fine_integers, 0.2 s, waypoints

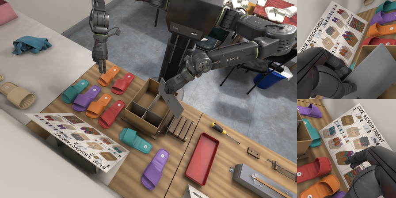R 521 -320 1087, 0 0 -100, 95 32 0, 81, tips 13 -8 104, 20 86 105, 5 87 105, -8 33 56, -18 33 50. L 530 31 1078, 3 -1 -100, -69 73 -3, 0, tips 14 -33 105, 20 -45 105, 7 -43 105, -9 -36 47, -18 -35 43. Base. Camera 978 17 1690, -51 -9 -86, -35 93 11
52121,-31992,108732,-18366,-25450,-10,8060,1277,-761,10408,1990,8639,10521,521,8713,10530,-842,3342,5560,-1829,3335,5017,52990,3090,107813,-11512,28949,-355,0,1361,-3304,10470,2031,-4455,10504,731,-4298,10545,-855,-3552,4708,-1847,-3492,4255,0,0,0

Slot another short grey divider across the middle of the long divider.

52113,-31932,108755,-18493,-25382,-18,8060,1279,-780,10461,1985,8615,10534,522,8718,10525,-843,3344,5571,-1810,3337,5023,52602,-1491,107935,-16537,26309,-602,0,1376,-4834,9928,1851,-3863,10274,457,-3342,9991,-864,-3568,4698,-1822,-3492,4244,7,-16,0
